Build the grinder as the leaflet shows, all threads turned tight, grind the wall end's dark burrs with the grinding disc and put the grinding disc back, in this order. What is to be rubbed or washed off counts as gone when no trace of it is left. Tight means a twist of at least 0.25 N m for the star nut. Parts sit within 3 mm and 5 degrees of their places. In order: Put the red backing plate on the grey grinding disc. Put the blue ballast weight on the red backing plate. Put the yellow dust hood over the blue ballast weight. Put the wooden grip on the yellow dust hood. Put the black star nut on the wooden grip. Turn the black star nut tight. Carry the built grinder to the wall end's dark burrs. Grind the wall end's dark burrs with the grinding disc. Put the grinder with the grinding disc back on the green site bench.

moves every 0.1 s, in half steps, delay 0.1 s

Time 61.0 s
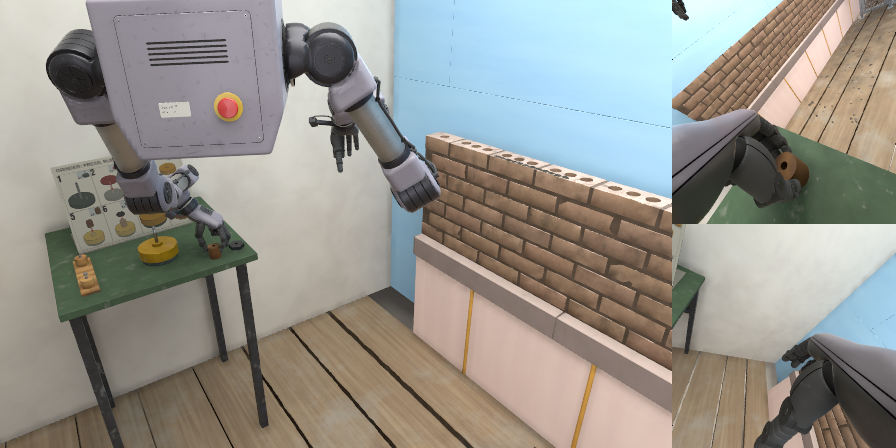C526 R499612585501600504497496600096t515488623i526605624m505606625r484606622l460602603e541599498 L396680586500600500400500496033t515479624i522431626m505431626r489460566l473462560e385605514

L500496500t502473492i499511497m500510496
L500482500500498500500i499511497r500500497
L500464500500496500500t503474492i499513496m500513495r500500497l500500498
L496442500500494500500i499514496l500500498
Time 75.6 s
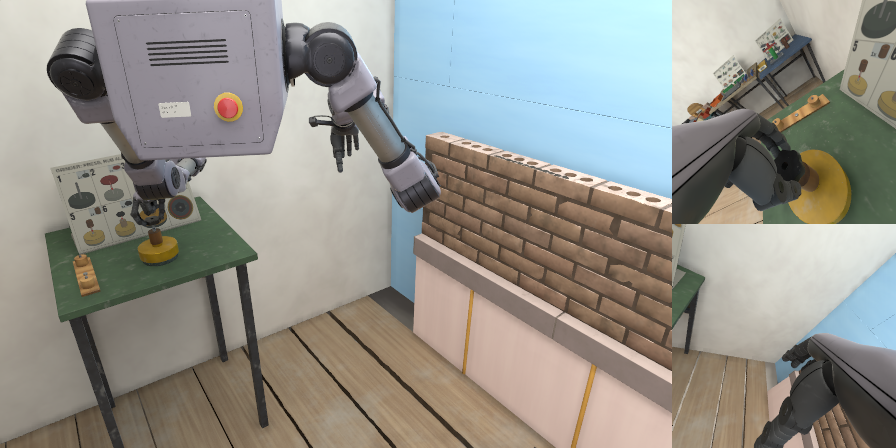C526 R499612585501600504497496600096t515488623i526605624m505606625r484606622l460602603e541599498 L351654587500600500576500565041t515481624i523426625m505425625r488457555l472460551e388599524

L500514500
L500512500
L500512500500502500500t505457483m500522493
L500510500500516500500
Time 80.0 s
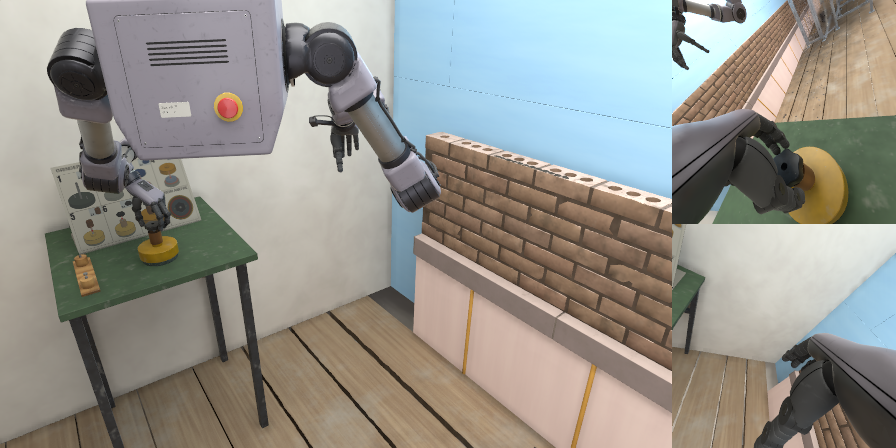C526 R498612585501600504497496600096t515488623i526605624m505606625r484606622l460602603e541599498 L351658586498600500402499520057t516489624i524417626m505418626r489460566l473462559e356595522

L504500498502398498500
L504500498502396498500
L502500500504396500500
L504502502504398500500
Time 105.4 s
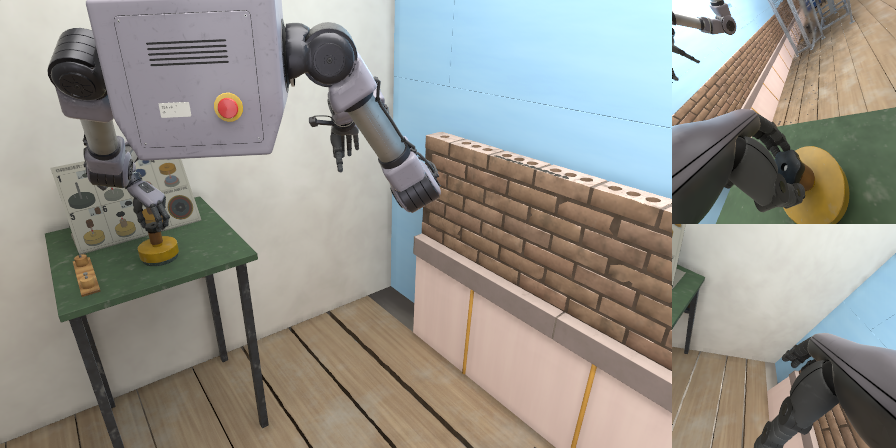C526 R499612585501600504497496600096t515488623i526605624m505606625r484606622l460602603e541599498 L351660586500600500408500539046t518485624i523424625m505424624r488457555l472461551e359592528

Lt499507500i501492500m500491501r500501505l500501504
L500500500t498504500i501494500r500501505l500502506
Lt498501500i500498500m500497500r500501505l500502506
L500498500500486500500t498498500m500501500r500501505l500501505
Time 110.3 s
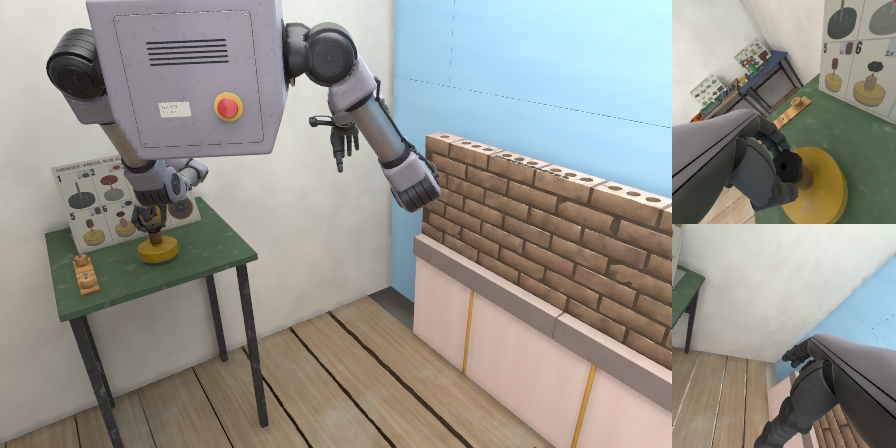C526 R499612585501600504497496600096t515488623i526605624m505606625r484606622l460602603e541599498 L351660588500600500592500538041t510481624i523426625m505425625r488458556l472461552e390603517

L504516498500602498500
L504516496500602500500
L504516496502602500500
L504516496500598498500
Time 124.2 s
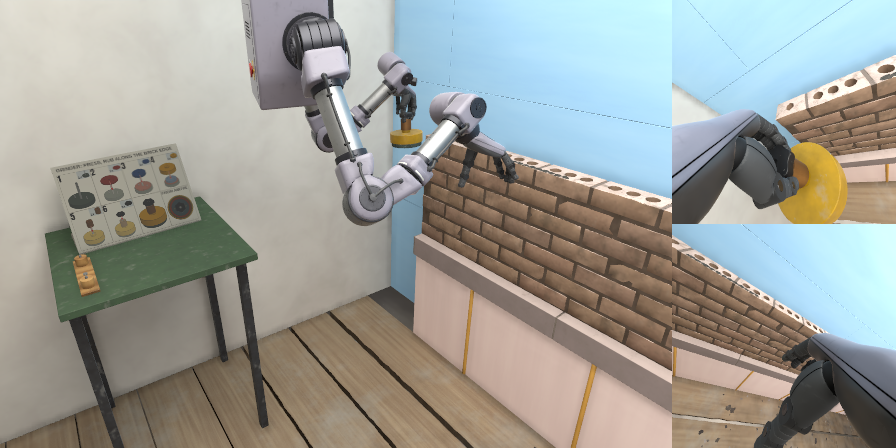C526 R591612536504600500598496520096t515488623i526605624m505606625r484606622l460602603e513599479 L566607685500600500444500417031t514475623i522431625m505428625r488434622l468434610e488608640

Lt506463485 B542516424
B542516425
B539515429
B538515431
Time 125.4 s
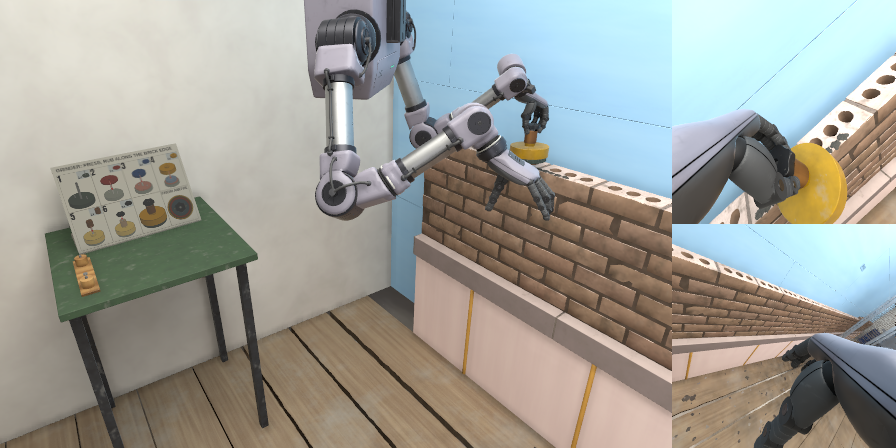C526 R596612492503600498593496464096t515488623i526605624m505606625r484606622l460602603e500599487 L657607631500600500408500461031t516476623i522431625m505429625r488435621l468434610e569608635

B517507470
B513506475
B511505480
B508504485
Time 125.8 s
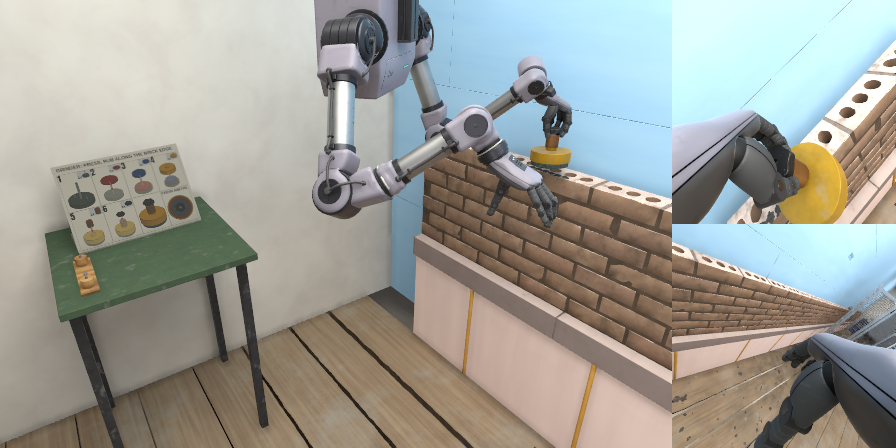C526 R595612486503600497589496455096t515488623i526605624m505606625r484606622l460602603e499599489 L667607619500600500405500469031t515475623i522431625m505428625r488435622l468434610e581608629

B505503490
hold
hold
hold
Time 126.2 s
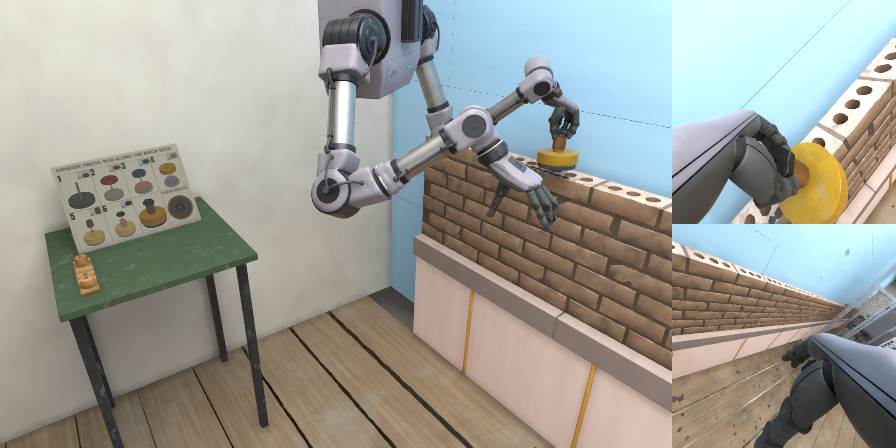C526 R595612484503600497588496453096t515488623i526605624m505606625r484606622l460602603e498599490 L670607615500600500404500471031t515475623i522431625m505428625r488435622l468434610e585608627

hold
hold
hold
hold
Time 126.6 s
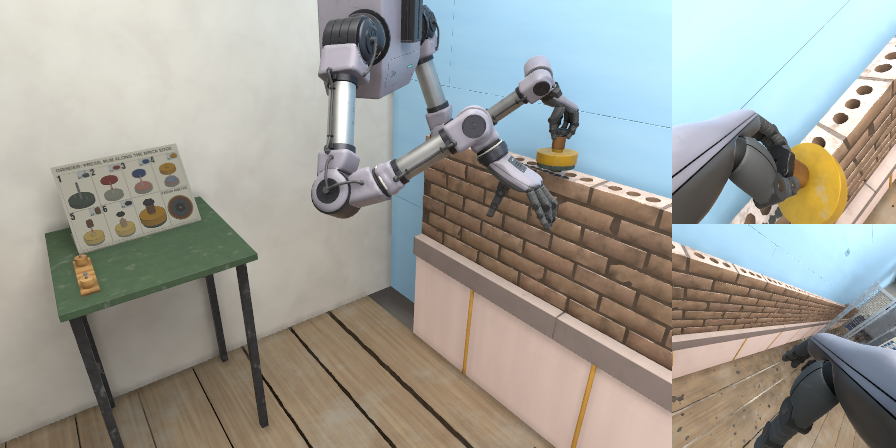C526 R595612484503600497588496453096t515488623i526605624m505606625r484606622l460602603e498599490 L670607615500600500404500471031t515475623i522431625m505428625r488435622l468434610e585608628

hold
L502492498
hold
L502492498
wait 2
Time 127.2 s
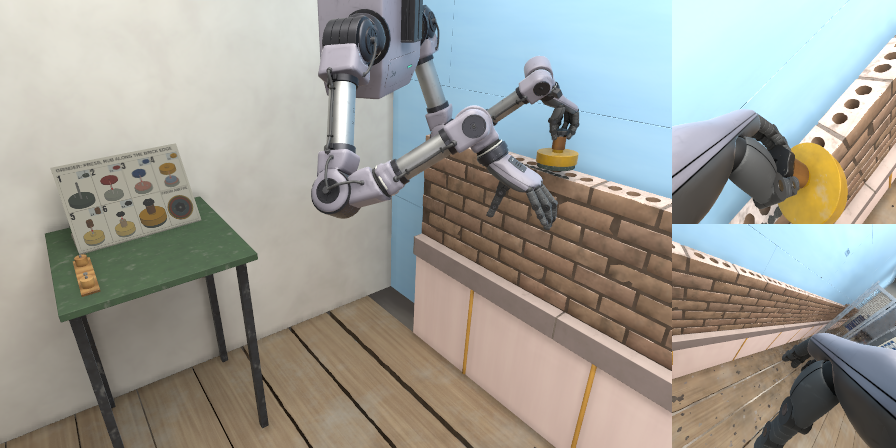C526 R595612484503600497588496453096t515488623i526605624m505606625r484606622l460602603e498599490 L670607615500600500404500471031t515475623i522431625m505428625r488435622l468434610e585608627

L508492504500512500500
L514492506500526500500
L516492510500532500500
L516494510500534500500
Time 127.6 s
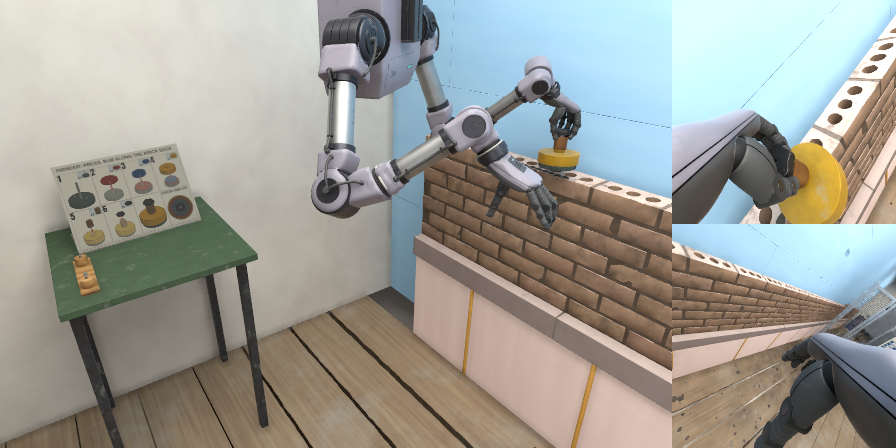C526 R595612484503600497588496453096t515488623i526605624m505606625r484606622l460602603e498599490 L672607616500600500401500484031t515475623i522431625m505428625r488435622l468434610e586608632

L518494510500534500500
L518492510500534498500t504464486i499520494
L518492510498534498500
L518494512498534500500
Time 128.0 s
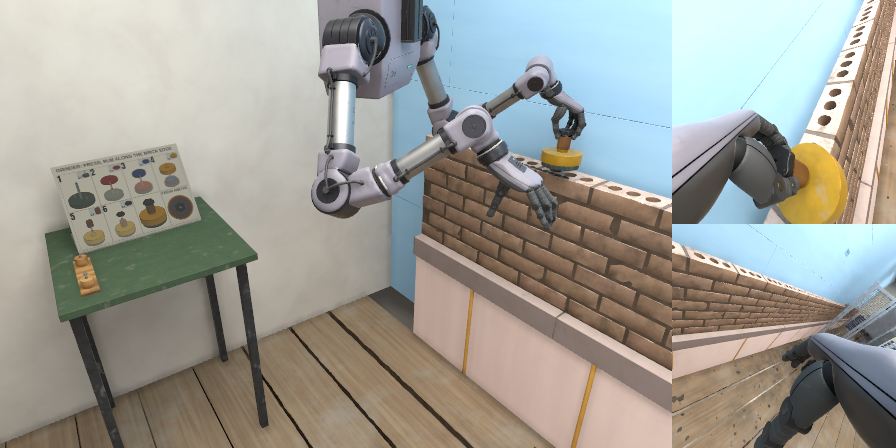C526 R595612484503600497588496453096t515488623i526605624m505606625r484606622l460602603e498599490 L675608618500600500401500513031t515475623i522431625m505428625r488435622l468434610e590605650

L518494512500536500500
L518492510500534500500
L516494510498534500500
L518494510498534500500
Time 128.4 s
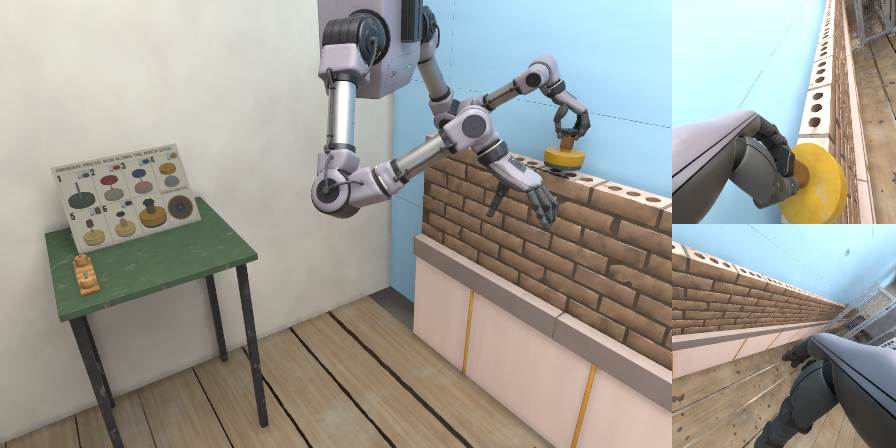C526 R595612484503600497588496453096t515488623i526605624m505606625r484606622l460602603e498599490 L678609620499600500407499536031t515475623i522431625m505428625r488435622l468434610e593601661

L518494510500534500500
L520492510500534498500
L520492510498534498500
L518492510498534500500
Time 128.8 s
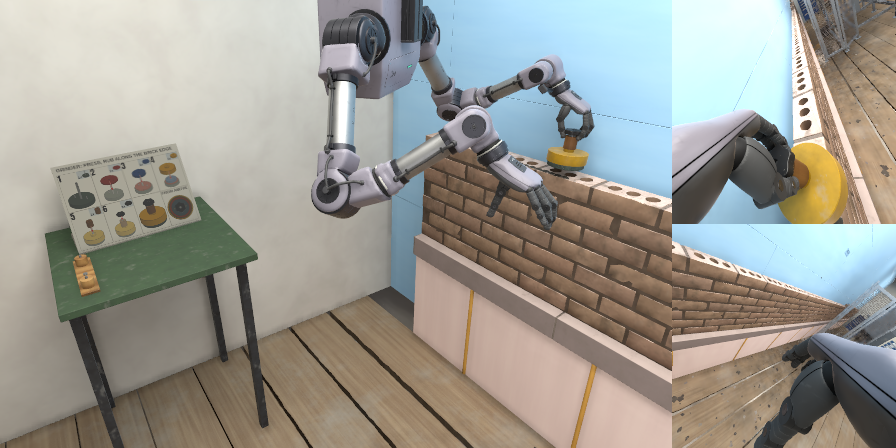C526 R595612484503600497588496453096t515488623i526605624m505606625r484606622l460602603e498599490 L682610622500600500419500559031t515475623i522431625m505428625r488435622l468434610e597594673

L518494510500534500500
L518496510500534500500
L518502508498532500500
L516510508498528500500
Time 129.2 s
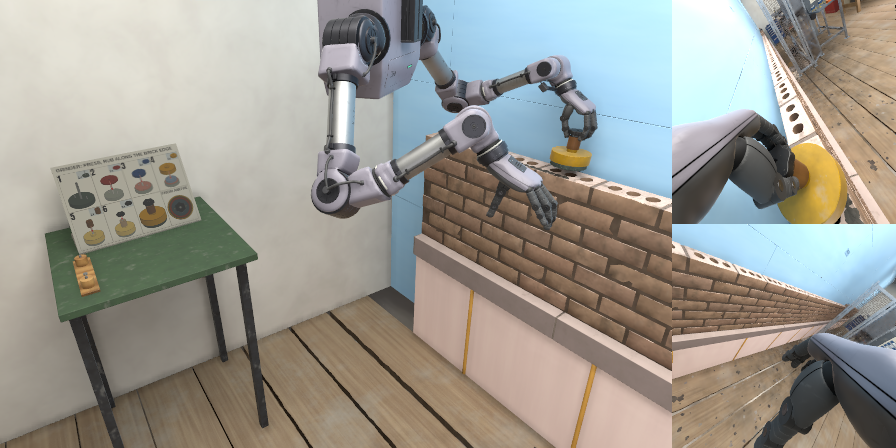C526 R595612484503600497588496453096t515488623i526605624m505606625r484606622l460602603e498599490 L685611624499600500437500578031t515475623i522431625m505428625r488435622l468434610e602588678

L510516504500516500500
L504520502
L500518500
L500520500t503472491i499515496m500512496r500504498
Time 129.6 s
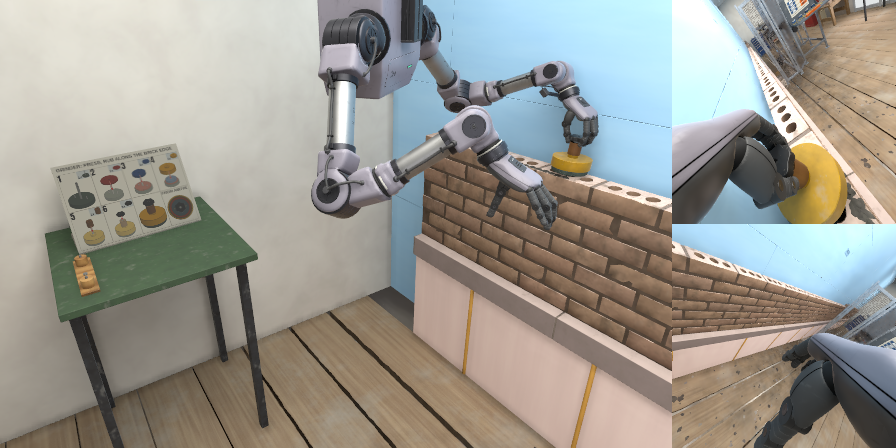C526 R595612484503600497588496453096t515488623i526605624m505606625r484606622l460602603e498599490 L686616625499600500446500584031t515475623i522431625m505428625r488435622l468434610e603587676

L502514502t501490498i500505499m500504499r500501500
Lt499501500i500498501m500499501r500498501
Li500497501m500498501r500496501l500499500
Lt499500500i500497501m500497501l500498500
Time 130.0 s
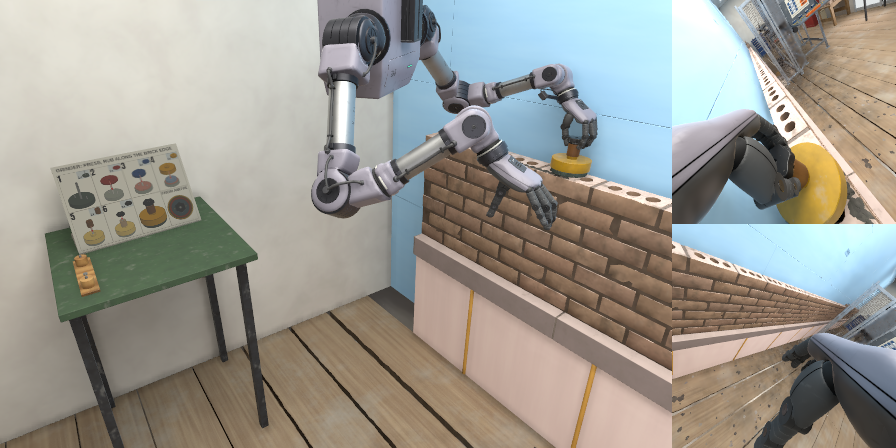C526 R595612484503600497588496453096t515488623i526605624m505606625r484606622l460602603e498599490 L686618625500600499446500584033t516479624i522432625m505429625r488435622l468434610e602588676

Li500497500m500497500r500497500
Lt499500500i500496500m500496500r500496500l499496500
Lt499505500i501493500m500494500r499492500l498492500
Lt499509500i501490500m500491500r499488500l497488500
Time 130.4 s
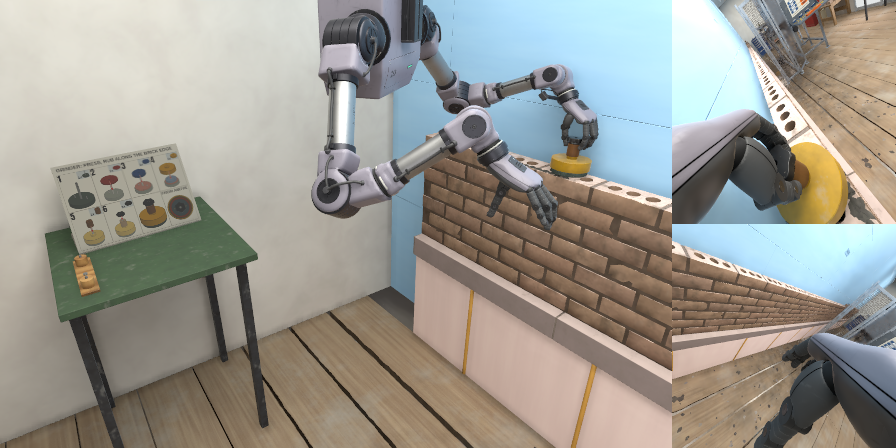C526 R595612484503600497588496453096t515488623i526605624m505606625r484606622l460602603e498599490 L687618625500600499446500584042t516482624i523426625m505424625r487430622l467429610e602588676

Lt499513500i501488500m500489500r499487500l497486500
Li501489500m500490500r499487500l498489500
Lt500506500i501494500m500495500
Lt500501500l499497499
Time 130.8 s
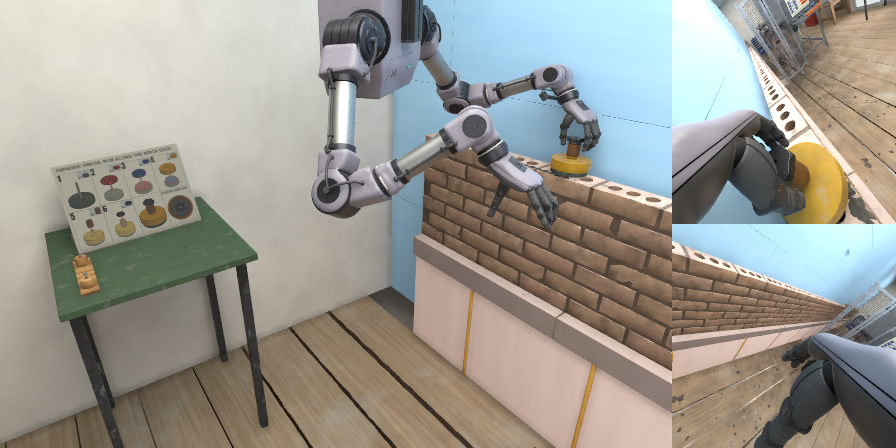C526 R595612484503600497588496453096t515488623i526605624m505606625r484606622l460602603e498599490 L687618625499600500446500584065t515494624i524414625m505413625r486415622l464414610e602588676

hold
hold
Ll500499500
hold
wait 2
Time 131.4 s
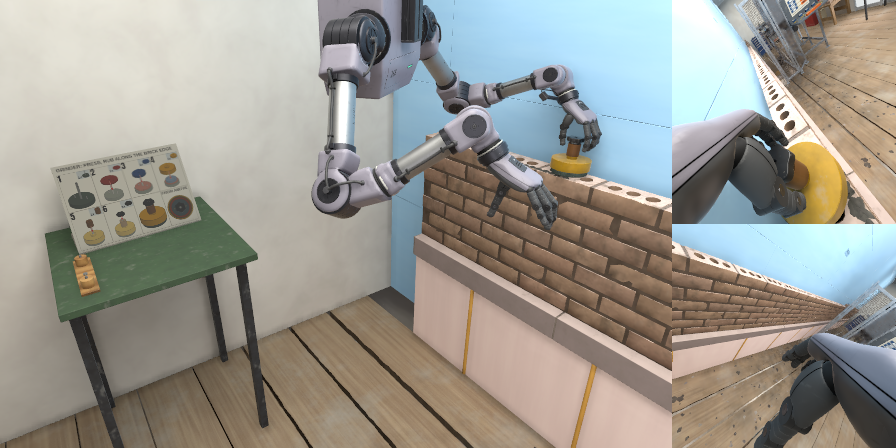C526 R595612484503600497588496453096t515488623i526605624m505606625r484606622l460602603e498599490 L687618625499600500446500584066t515494624i524413625m505412625r486413622l463412609e602588676

hold
hold
L498500500
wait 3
L500494504504500492500
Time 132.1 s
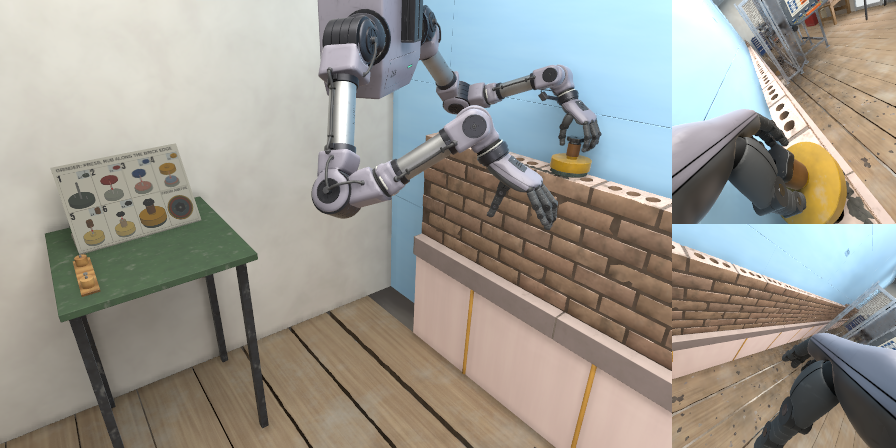C526 R595612484503600497588496453096t515488623i526605624m505606625r484606622l460602603e498599490 L686618625499600500446500584066t515494624i524413625m505412625r486413622l463412609e602588676

L498490506510498486500
L496496504514498478500
L496504498516498472500
L496508498520498470500
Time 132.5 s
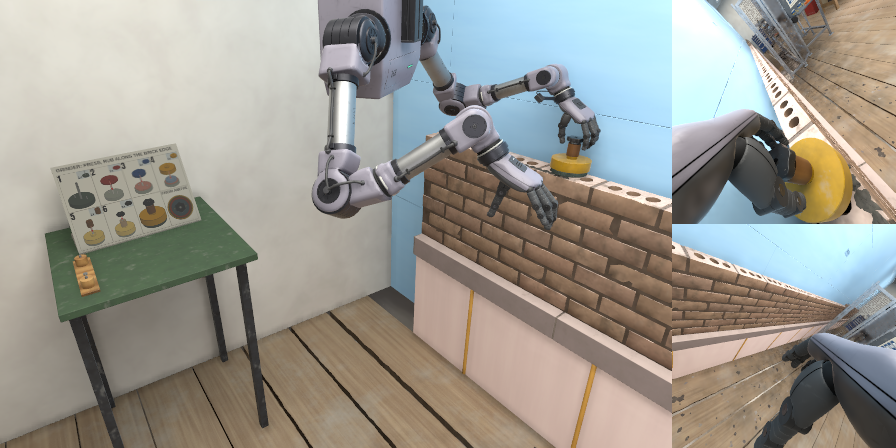C526 R595612484503600497588496453096t515488623i526605624m505606625r484606622l460602603e498599490 L687617626512599508445500583066t515494624i524413625m505412625r486413622l463412609e599590677

L498510498520498470500
L498510498520498470500
L498512500520498470500
L500512500522498470500
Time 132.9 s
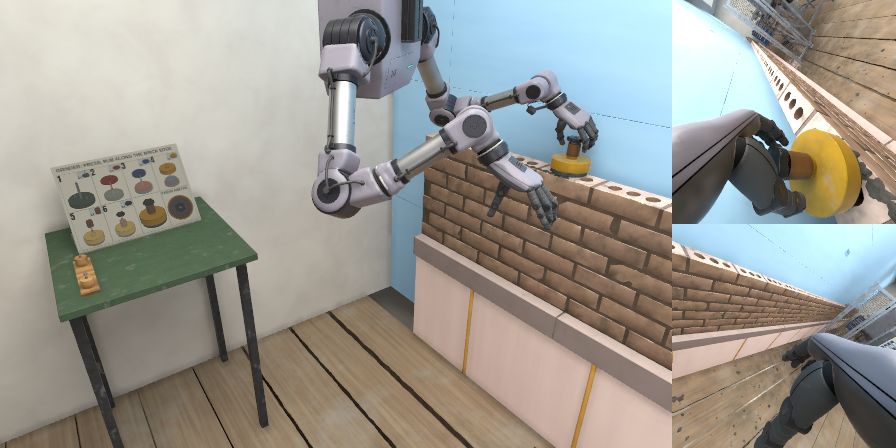C526 R595612484503600497588496453096t515488623i526605624m505606625r484606622l460602603e498599490 L687619627534591523443500582066t515494624i524413625m505412625r486413622l463412609e591598671

L502512502522498470500
L502512502520498470500
L502514504520498470500
L506514504522498470500
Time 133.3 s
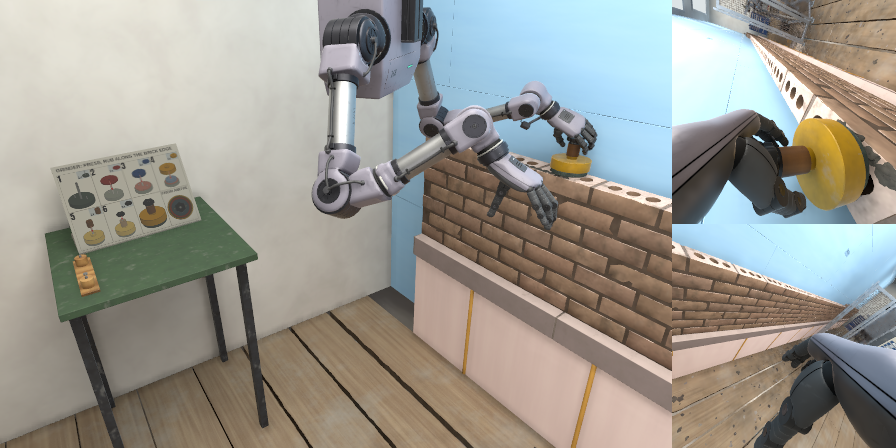C526 R595612484503600497588496453096t515488623i526605624m505606625r484606622l460602603e498599490 L688621628552577537442500581066t515494624i524413625m505412625r486413622l463412609e581605661

L506514504522496470500
L506512504522496470500
L506512506522498470500
L508510508522498470500
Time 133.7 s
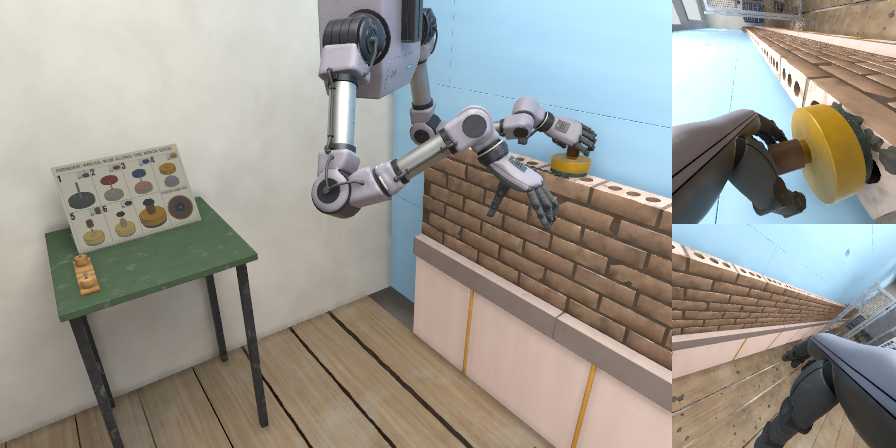C526 R595612484503600497588496453096t515488623i526605624m505606625r484606622l460602603e498599490 L690623629566556550440500580066t515494624i524413625m505412625r486413622l463412609e572610653

L510508508522498470500
L510508508522498472500
L510508508522498472500
L510506508522498470500
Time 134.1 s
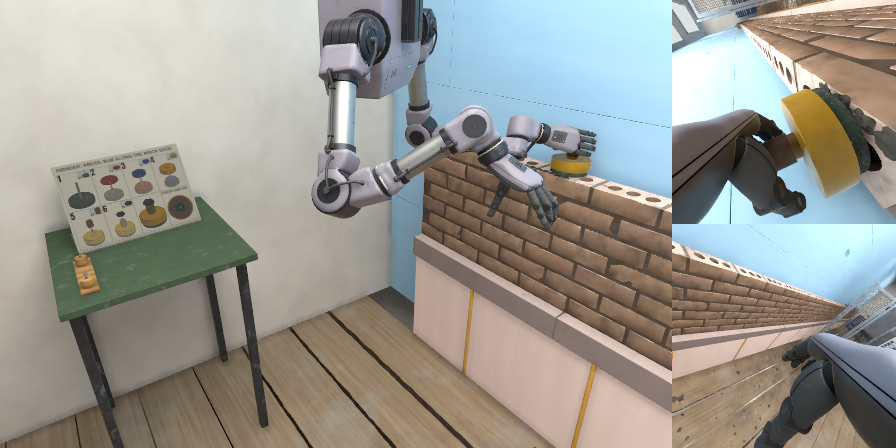C526 R595612484503600497588496453096t515488623i526605624m505606625r484606622l460602603e498599490 L692624631574532559438500578066t515494624i524413625m505412625r486413622l463412609e568611651

L512504508522500472500
L510504508518500476500
L506502506512500484500
L504508504506500492500
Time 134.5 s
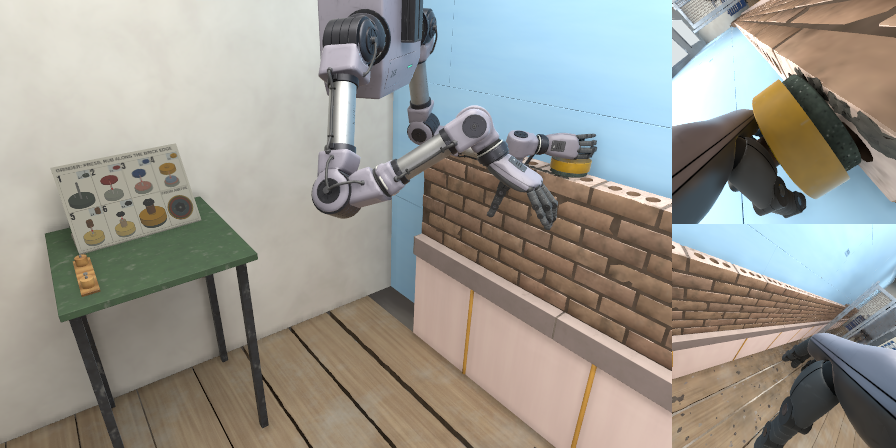C526 R595612484503600497588496453096t515488623i526605624m505606625r484606622l460602603e498599490 L694624633577509563437500578066t515494624i524413625m505412625r486413622l463412609e570609656

L502514502
L500512502
L498510502
hold
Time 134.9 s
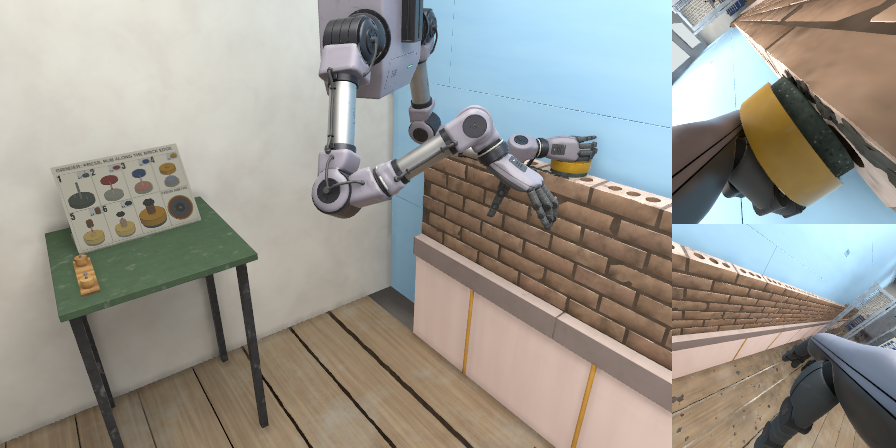C526 R595612484503600497588496453096t515488623i526605624m505606625r484606622l460602603e498599490 L695626633578506563437500578066t514494624i524413625m505412625r486413622l463412609e572609657

Lt501497500i500502500m500502500r500502500
Lt501494500i499505500m500505500r500505500
hold
Lt501494500i499505500m500505500r500505500
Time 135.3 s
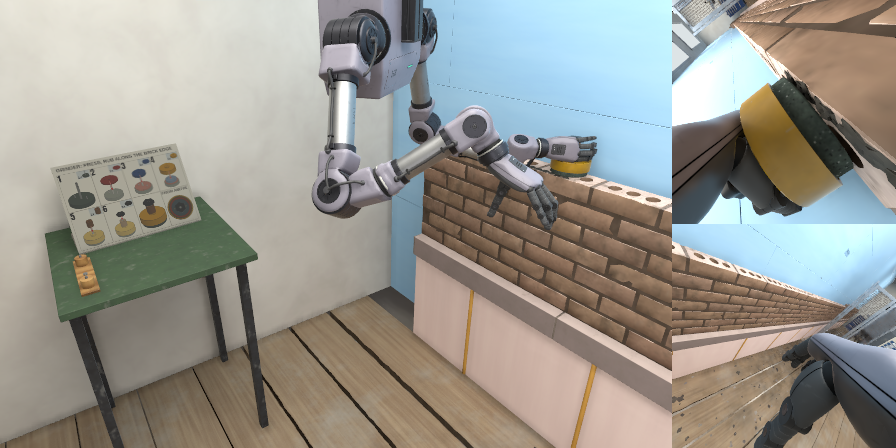C526 R595612484503600497588496453096t515488623i526605624m505606625r484606622l460602603e498599490 L695626633578507563437499578060t514490624i524416625m505415625r486416622l463412609e572609657

Lt501495500i500505500m500505500r500505500
Lt501495500i500505500m500505500r500505500
Li500505500m500505500r500505500
Lt500496500i500505500m500505500r500505500
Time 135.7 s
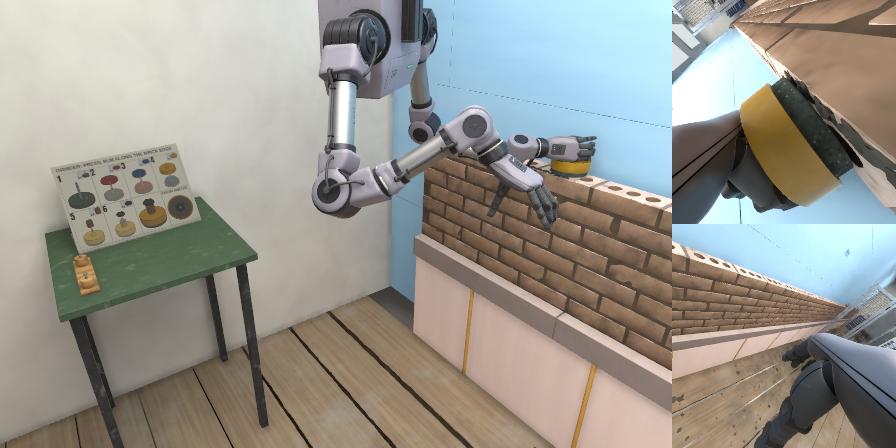C526 R595612484503600497588496453096t515488623i526605624m505606625r484606622l460602603e498599490 L695626633578507562437499578048t515485624i523422625m505421625r486422622l463411609e572609657

Li500505500m500505500r500505500
Lt500496500i500505500m500505500r500505500
Li500505500m500505500r500505500
Lt501497501i500505500m500505500r500505500
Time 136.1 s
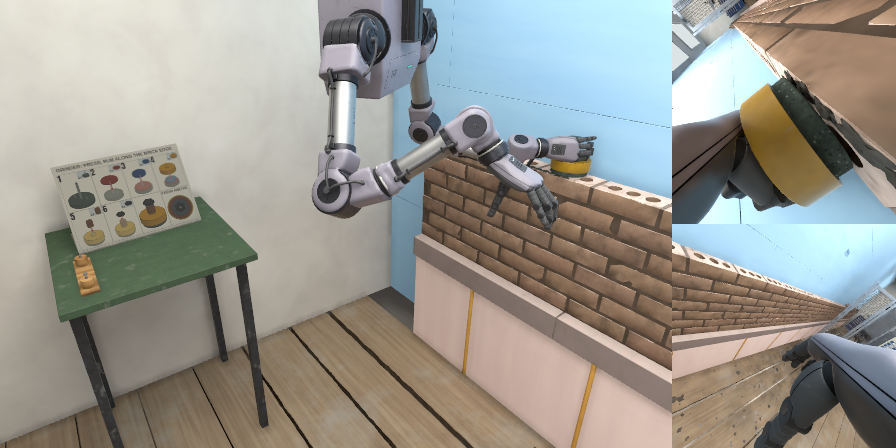C526 R595612484503600497588496453096t515488623i526605624m505606625r484606622l460602603e498599490 L695626633578507562437499578039t514482624i523428625m505427625r487428622l463411609e571609657

Lt501497501i500505500m500505500r500505500
Lt501496500i500505500m500505500r500505500
Lt501495500i500505500m500505500r500505500
Lt501494500i500505500m500505500r500506500
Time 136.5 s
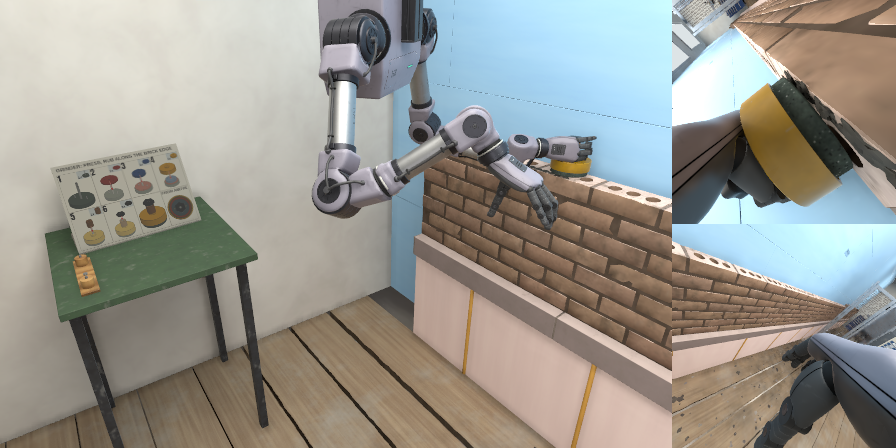C526 R595612484503600497588496453096t515488623i526605624m505606625r484606622l460602603e498599490 L695626633578507562437499578029t514478624i522434625m505434625r488434622l463411609e571609657

Li500505500m500505500r500506500
Lt501495500i500505500m500505500r501506500
Lt501495500i500505500m500506500r501506500
Lt501495500i500505500m500506500r501506500
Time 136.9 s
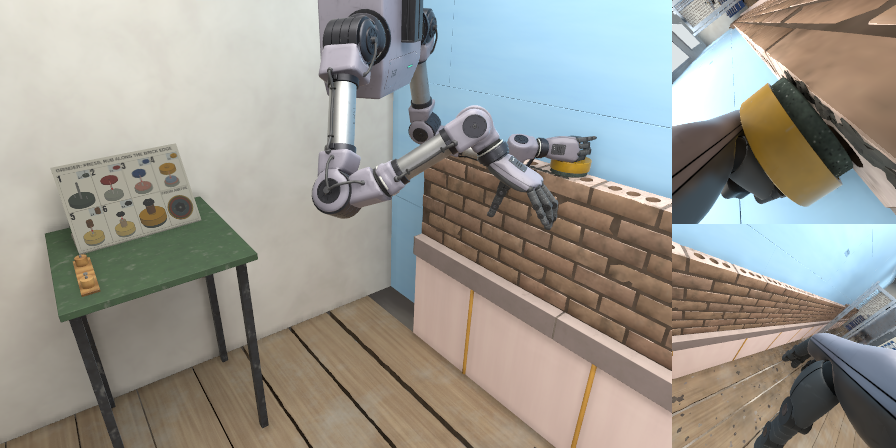C526 R595612484503600497588496453096t515488623i526605624m505606625r484606622l460602603e498599490 L695626633578507562437499578018t514473625i522440625m505440626r488441622l463411609e571609657

Lt500495500i499505500m500506500r501506500
Lt500495500i500502500m500506500r500505500
Lt501495500i500500499m500505500
Lt501495500
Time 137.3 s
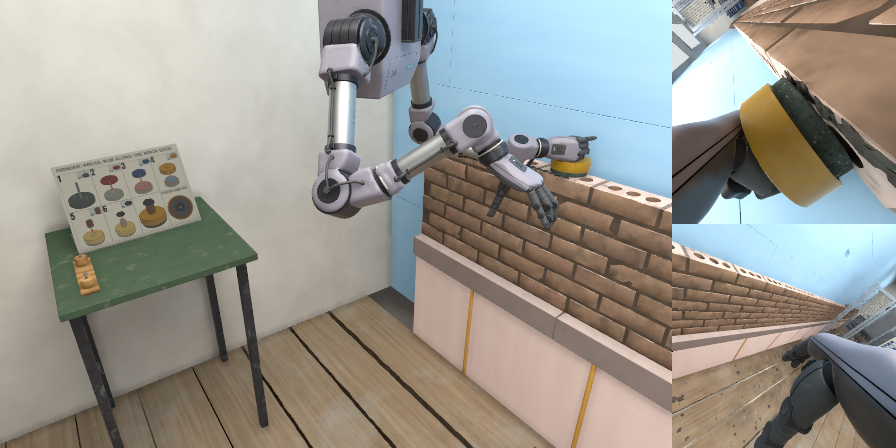C526 R595612484503600497588496453096t515488623i526605624m505606625r484606622l460602603e498599490 L695626633578507562437499578006t514467625i521444626m505448626r489448622l463411609e572609657

Lt501494500
Lt501495500
Lt501494500i500499501
Lt501493498i500502500m500503499r500502500
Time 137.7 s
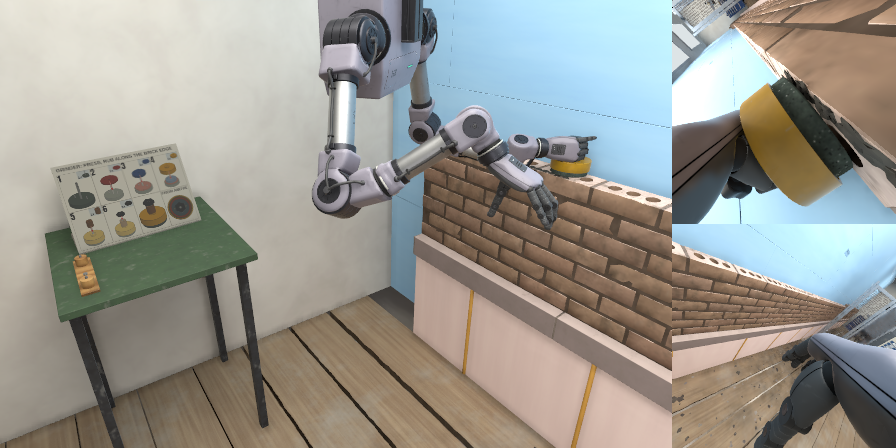C526 R595612484503600497588496453096t515488623i526605624m505606625r484606622l460602603e498599490 L695626633578507562437499578002t514463625i521443625m505449626r489449622l463411609e572609657

L498502502500500496500t503477490i499510496m500507496r500503500l500503501
Lt506464480i498519491m500510494l500504501
Lt506463478i499519491m500511494l500505501
L500504502500498496500t505467480i499515492m500510494r500501499l500506501
L510502500504500490500t505469481r500505497l500505501
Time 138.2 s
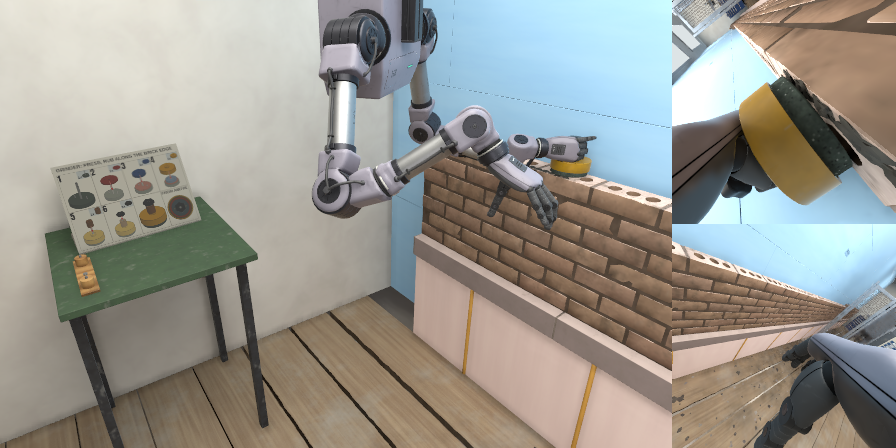C526 R595612484503600497588496453096t515488623i526605624m505606625r484606622l460602603e498599490 L695626633578507562438499578000t515455622i521448623m505452624r489451622l463413609e572609657

L522502496508500486500i499516492l500504501
L530504482506498488500t506468480r500504498l500502500
L528508472504498492500
L510510490510496496500
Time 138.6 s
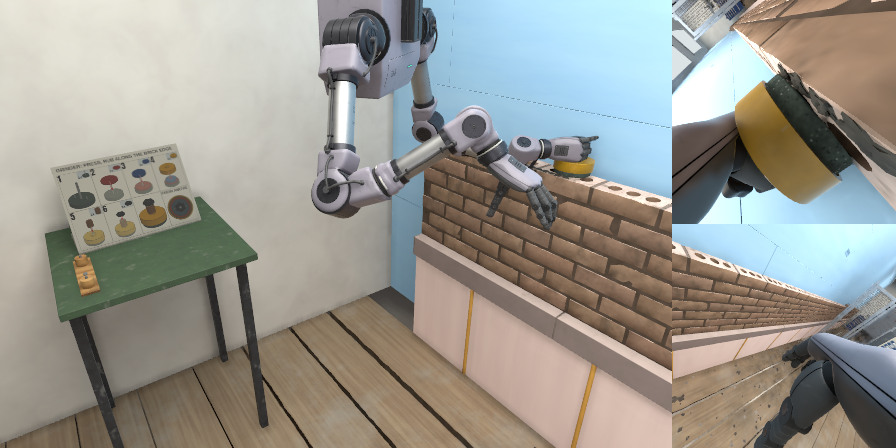C526 R595612484503600497588496453096t515488623i526605624m505606625r484606622l460602603e498599490 L699625632579502562438499579000t515455621i521448623m505452624r489455620l464415610e575608656

L488510520518494500500l500502500
L465512554516494498500
L445512583512496496500l500502500
L435510595l500502500
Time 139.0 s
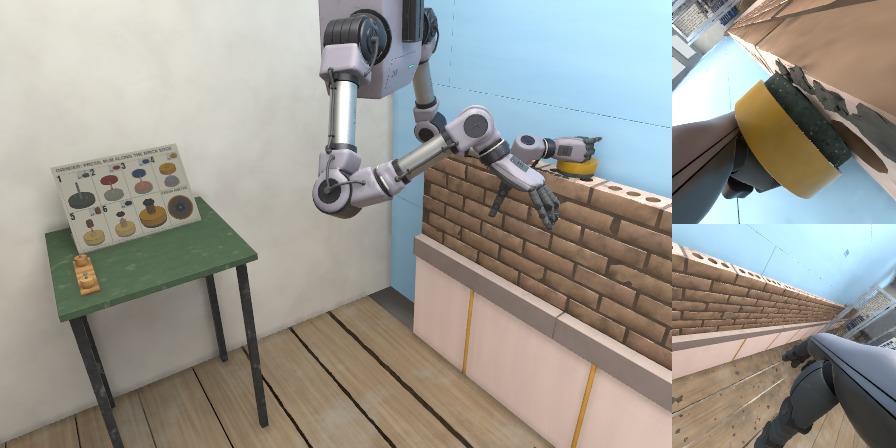C526 R596612483503600497588496453096t515488623i526605624m505606625r484606622l460602603e498599490 L697626636578501563438493578000t515453621i521447623m505453624r489456619l465418610e572607662

L435508585
L437510583l500502500
L435508587l500502500
L437508587
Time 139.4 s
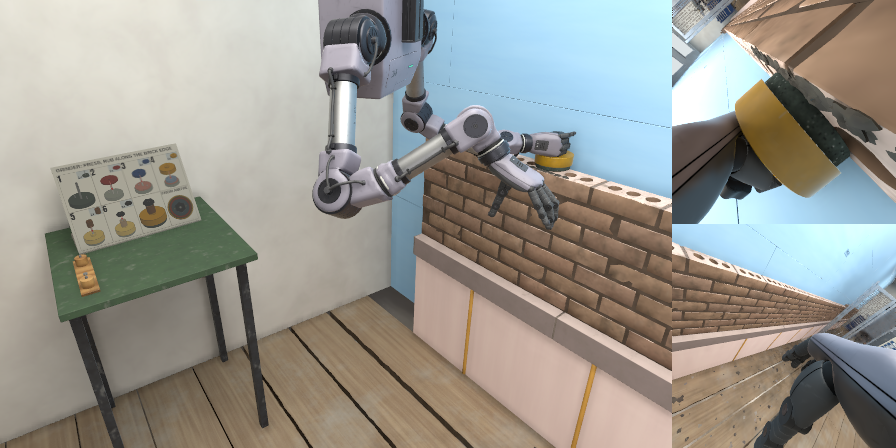C526 R595612484503600497588496453096t515488623i526605624m505606625r484606622l460602603e498599490 L687626653577501563437493577000t515453621i521446624m505452624r489456619l465420610e565602677

L433510583l500502500
L433510583508502498500l500502500
L431510583l500502500
L431510585l500502500
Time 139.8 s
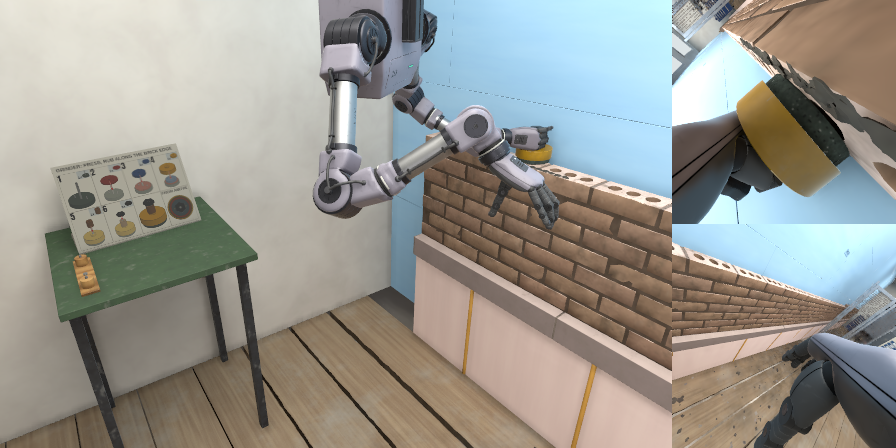C526 R596612484503600497588496453096t515488623i526605624m505606625r484606622l460602603e498599490 L676625671577500564436493576000t515453621i521446624m505452624r489456619l465422609e560588695

L437510583l500502500
L445510569l500502500
L453508553l500502500
L474510518500504492500l500503500
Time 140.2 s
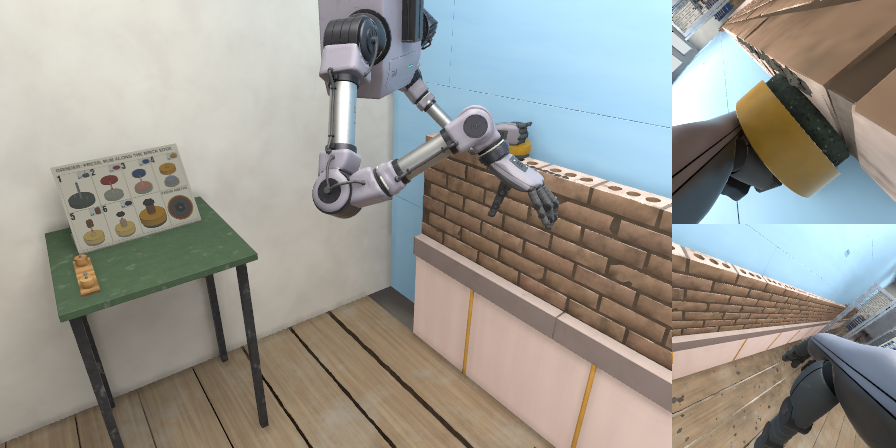C526 R595612484503600497588496453096t515488623i526605624m505606625r484606622l460602603e498599490 L665625687577500564436493576000t515453621i521446624m505452624r489456619l466423609e559572709

L496510480492504488500
L519510444494504490500t506470482l500503500
L537510416
L545508400
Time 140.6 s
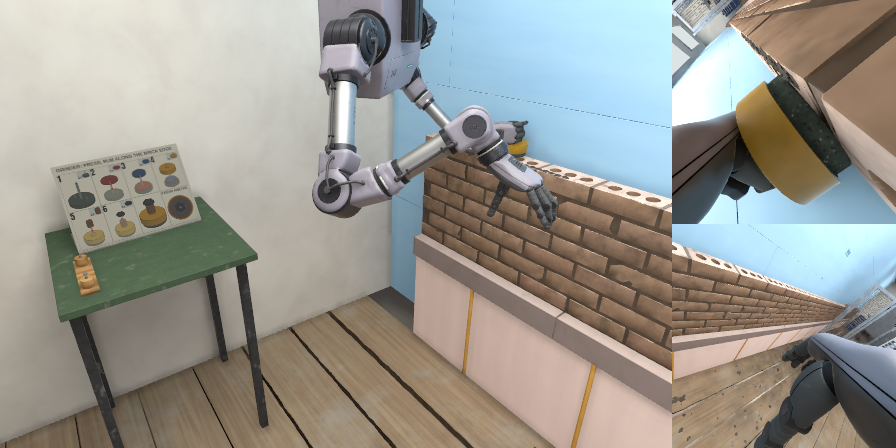C526 R595612485503600497588496453096t515488623i526605624m505606625r484606622l460602603e498599490 L667626685578501563437499578000t514454621i521447623m505453624r489455619l466424609e559578705

L547508401t506469481l500503500
L545510400l500503500
L547510403l500503500
L547510401l500503500
